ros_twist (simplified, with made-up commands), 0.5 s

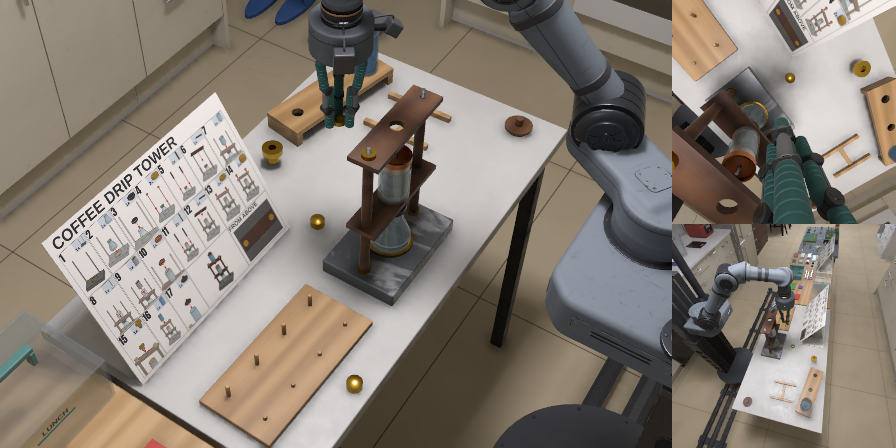R 588 65 298, 1 1 -100, 99 13 1, 22. Base. Camera -72 1065 1369, 37 -56 -74, -83 -55 0

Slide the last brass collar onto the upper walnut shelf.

twist: {linear: {x: -0.121, y: -0.130, z: 0.118}, angular: {x: -0.01, y: 0.00, z: -0.21}}
gripper: {position: 0.018}
cmd_vel: {linear: {x: 0.000, y: 0.000}, angular: {z: 0.000}}
